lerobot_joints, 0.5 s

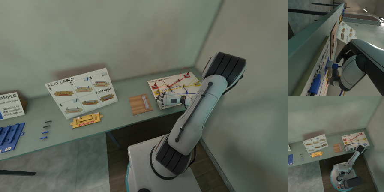R joints 52 40 121 -78 -90 -19, 522 -174 845, 86 12 -50, -6 99 14, 14, tips 22 42 154, 25 92 157, 9 63 94, -14 61 83, -31 59 74. Torso joints 518. Base. Camera 13 134 1580, 59 -18 -78, -29 -96 0
{"j1.pos": 52.5, "j2.pos": 40.4, "j3.pos": 121.1, "j4.pos": -78.0, "j5.pos": -89.8, "j6.pos": -19.1, "grip.pos": 10, "thumb_x.pos": 22.1, "thumb_y.pos": 42.1, "thumb_z.pos": 154.1, "index_x.pos": 24.7, "index_y.pos": 91.7, "index_z.pos": 156.9, "middle_x.pos": 9.2, "middle_y.pos": 63.2, "middle_z.pos": 94.2, "ring_x.pos": -14.0, "ring_y.pos": 61.0, "ring_z.pos": 83.0, "little_x.pos": -31.5, "little_y.pos": 58.7, "little_z.pos": 74.1, "t1.pos": 518.0, "forward.pos": 0.0, "left.pos": 0.0, "turn_left.pos": 0.0}

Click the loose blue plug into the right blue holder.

{"j1.pos": 57.6, "j2.pos": 35.2, "j3.pos": 125.6, "j4.pos": -82.6, "j5.pos": -91.4, "j6.pos": -16.3, "grip.pos": 11, "thumb_x.pos": 24.2, "thumb_y.pos": 40.8, "thumb_z.pos": 154.3, "index_x.pos": 24.1, "index_y.pos": 92.6, "index_z.pos": 156.4, "middle_x.pos": 9.2, "middle_y.pos": 62.0, "middle_z.pos": 104.3, "ring_x.pos": -13.9, "ring_y.pos": 57.6, "ring_z.pos": 92.9, "little_x.pos": -30.3, "little_y.pos": 55.9, "little_z.pos": 84.4, "t1.pos": 518.1, "forward.pos": 0.0, "left.pos": 0.0, "turn_left.pos": 0.0}
